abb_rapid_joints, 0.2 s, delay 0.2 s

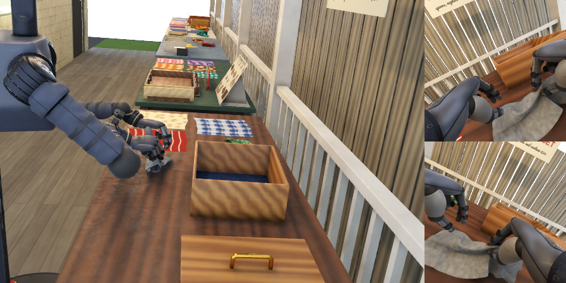R joints 48 14 -95 109 -21 -99 108, 476 39 70, 52 12 -85, 84 -24 48, 0, tips 15 34 125, 23 47 124, 6 49 126, -10 43 56, -22 41 51. L joints 4 39 -24 116 35 -35 19, 515 145 75, 32 -39 -86, -85 28 -44, 16, tips 15 -31 125, 25 -61 127, 7 -62 127, -10 -40 66, -21 -39 59. Torso joints 695. Base. Camera 152 -1453 686, 32 89 -33, 95 -31 8
T_ROB_R: MoveAbsJ [47.6,13.8,-94.9,109.0,-20.5,-99.2,108.0], vmax, fine, tool0;
T_ROB_R: g_MoveTo 0.0;
T_ROB_R: Set_thumb [15.1,33.6,124.6];
T_ROB_R: Set_index [23.2,46.7,124.4];
T_ROB_R: Set_middle [6.3,49.2,125.5];
T_ROB_R: Set_ring [-9.9,43.3,56.2];
T_ROB_R: Set_little [-22.0,41.4,50.9];
T_ROB_L: MoveAbsJ [4.4,39.0,-23.7,115.7,34.6,-35.1,19.2], vmax, fine, tool0;
T_ROB_L: g_MoveTo 16.1;
T_ROB_L: Set_thumb [15.2,-30.6,125.5];
T_ROB_L: Set_index [25.3,-61.0,127.5];
T_ROB_L: Set_middle [6.6,-62.2,126.7];
T_ROB_L: Set_ring [-10.1,-40.1,66.1];
T_ROB_L: Set_little [-21.1,-39.4,59.2];
Set_torso [694.8];
Set_base [0.0,0.0,0.0];

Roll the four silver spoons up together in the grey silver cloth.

T_ROB_R: g_MoveTo 0.2;
T_ROB_R: Set_thumb [16.2,49.7,119.5];
T_ROB_R: Set_index [21.3,41.7,122.4];
T_ROB_R: Set_middle [5.4,41.4,121.6];
T_ROB_R: Set_ring [-10.0,43.5,56.0];
T_ROB_R: Set_little [-21.7,41.4,50.8];
T_ROB_L: MoveAbsJ [8.5,39.0,-25.4,116.0,37.4,-42.5,20.8], vmax, fine, tool0;
T_ROB_L: g_MoveTo 67.5;
T_ROB_L: Set_thumb [15.2,-5.5,124.4];
T_ROB_L: Set_index [23.6,-88.3,125.9];
T_ROB_L: Set_middle [6.8,-88.0,125.6];
T_ROB_L: Set_ring [-10.4,-40.4,66.4];
T_ROB_L: Set_little [-20.8,-39.4,59.3];
Set_base [0.1,0.0,0.0];
